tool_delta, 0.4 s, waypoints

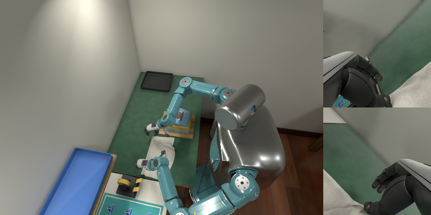R -129 1116 638, -11 99 1, -98 -11 14, 32, tips 15 23 124, 21 70 125, 4 70 125. L -172 1115 399, -11 99 2, 97 11 -22, 32, tips 15 -24 124, 21 -70 125, 4 -71 125. Base. Camera 1195, -4 78 62, 100 5 0

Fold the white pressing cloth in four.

R516397450522500474499t500500500i500499500m500499500 L511613450478501525499t500500500i500501500m500501500 B500500500
